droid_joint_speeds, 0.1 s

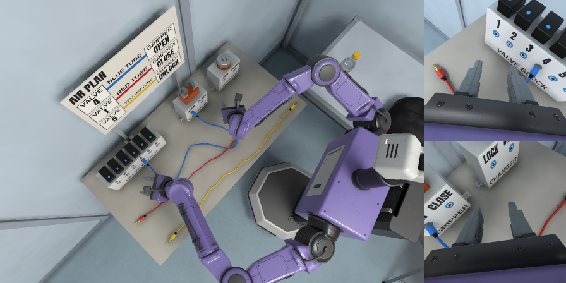R joints 119 6 56 89 -62 -109 -19, 574 -92 129, 47 -55 -69, -76 -65 0, 45. L joints 108 58 65 93 33 64 56, 688 383 129, 72 27 -64, 35 -94 1, 45. Torso joints 710. Base. Camera 417 325 1188, 13 -22 -97, -86 -51 0

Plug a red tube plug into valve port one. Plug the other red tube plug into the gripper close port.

[0.26, 0.08, -0.46, 0.31, 0.78, -0.13, 0.83, 0.52, 0.01, -0.13, -0.18, -0.14, -0.30, 0.74, 0.44, 0.52, -0.008, 0.000, 0.000, 0.00]
